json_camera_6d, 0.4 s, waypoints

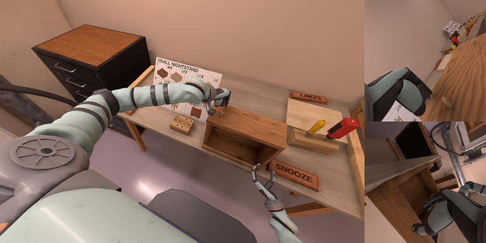R 356 204 614, 41 -86 29, -90 -34 26, 42, tips 13 12 105, 17 67 106, 3 67 106. L 182 -71 609, 36 48 80, -77 64 -3, 0, tips 18 -37 67, 14 -42 105, 5 -37 62. Base. Head 27 50. Camera 1440, -2 -61 -79
{"right": {"position": [0.356, 0.204, 0.614], "rotation": [0.126, 0.369, 0.921, -0.902, -0.343, 0.261], "gripper": 0.042, "thumb": [0.013, 0.012, 0.105], "index": [0.017, 0.067, 0.106], "middle": [0.003, 0.067, 0.106]}, "left": {"position": [0.182, -0.071, 0.609], "rotation": [0.530, 0.602, -0.597, -0.767, 0.641, -0.034], "gripper": 0.000, "thumb": [0.018, -0.037, 0.067], "index": [0.014, -0.042, 0.105], "middle": [0.005, -0.037, 0.062]}, "base": [0.000, 0.000, 0.000], "head": [0.471, 0.872]}

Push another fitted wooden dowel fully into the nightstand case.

{"right": {"position": [0.356, 0.203, 0.614], "rotation": [0.125, 0.371, 0.920, -0.902, -0.343, 0.261], "gripper": 0.042, "thumb": [0.013, 0.011, 0.105], "index": [0.017, 0.067, 0.106], "middle": [0.003, 0.068, 0.105]}, "left": {"position": [0.182, -0.059, 0.624], "rotation": [0.532, 0.603, -0.595, -0.770, 0.636, -0.044], "gripper": 0.000, "thumb": [0.018, -0.038, 0.068], "index": [0.014, -0.040, 0.105], "middle": [0.005, -0.037, 0.063]}, "base": [0.000, 0.000, 0.000], "head": [0.470, 0.871]}
